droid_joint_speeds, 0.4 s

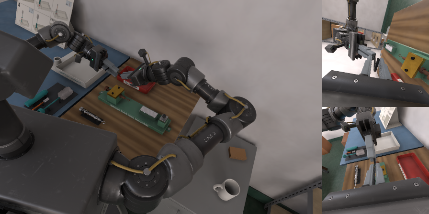R joints 86 42 -77 116 -43 2 -89, 536 -56 204, 24 80 -54, 96 -28 0, 5. L joints 72 24 -59 80 -61 38 -42, 545 -10 202, -29 -92 -26, 7 25 -97, 20. Torso joints 648. Base. Camera -79 -260 790, 64 2 -76, 21 -96 16

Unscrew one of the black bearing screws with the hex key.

[0.00, 0.00, 0.00, 0.00, 0.00, 0.00, 0.00, 1.00, -0.01, 0.00, 0.00, 0.01, 0.00, -0.01, 0.01, 1.00, 0.000, 0.000, 0.000, 0.000]
